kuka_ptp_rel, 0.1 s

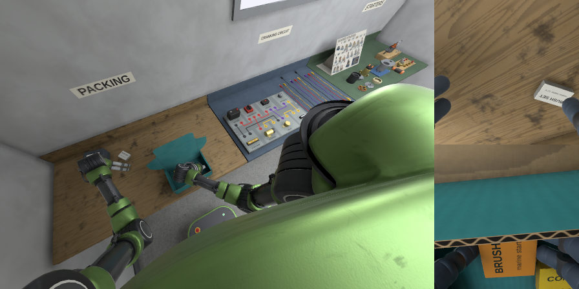R joints -38 -1 88 -39 -102 -53, 424 -58 22, 21 1 -98, -4 100 0, 51, tips 0 -33 146, 12 35 146, -12 34 146. L joints 11 13 92 -14 -65 -134, 625 317 147, 21 -21 -96, 65 76 -3, 104, tips 0 61 145, 12 -60 147, -12 -60 147. Torso joints 781. Base. Camera 92 -30 919, 43 -24 -87, -48 -88 0

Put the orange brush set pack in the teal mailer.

R: PTP_REL {A1 0.04, A2 -0.25, A3 2.94, A4 -0.42, A5 -2.06, A6 -1.79}
R: GRIP(60.6)
R: SET_thumb({thumb_x 0.0, thumb_y -5.4, thumb_z 0.0})
R: SET_index({index_x 0.0, index_y 4.2, index_z 0.0})
R: SET_middle({middle_x 0.0, middle_y 4.1, middle_z 0.0})
L: PTP_REL {A1 0.24, A2 4.02, A3 -5.19, A4 1.06, A5 1.24, A6 -2.80}
L: GRIP(104.4)
